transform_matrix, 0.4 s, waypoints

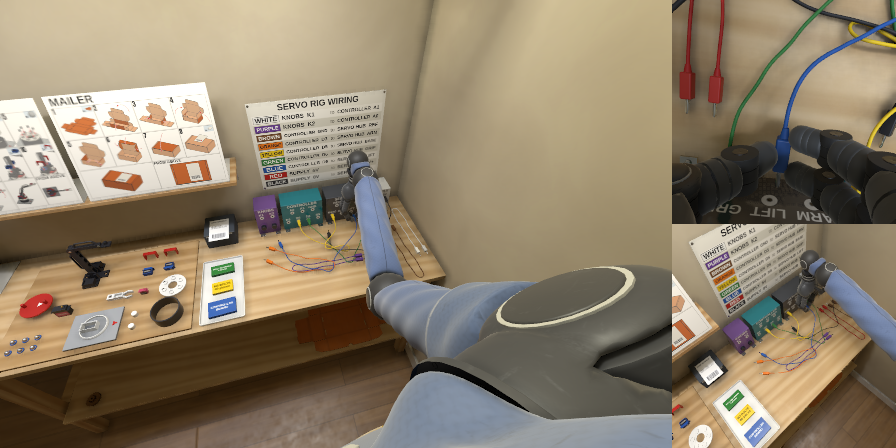R 842 -618 80, 0 1 -100, 27 96 1, 6, tips 0 -17 176, 15 13 178, -15 11 177. Base. Head -34 45. Camera 125 -53 944, 59 -39 -71, -55 -83 0
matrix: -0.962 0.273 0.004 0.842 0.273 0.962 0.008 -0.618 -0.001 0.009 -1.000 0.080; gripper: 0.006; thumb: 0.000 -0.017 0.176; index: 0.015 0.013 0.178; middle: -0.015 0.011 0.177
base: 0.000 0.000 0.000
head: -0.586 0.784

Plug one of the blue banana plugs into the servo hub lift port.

matrix: -0.964 0.266 0.005 0.861 0.266 0.964 0.003 -0.630 -0.004 0.005 -1.000 0.058; gripper: 0.000; thumb: 0.000 0.000 0.169; index: 0.015 0.001 0.173; middle: -0.015 -0.001 0.172
base: 0.000 0.000 -0.001
head: -0.584 0.784
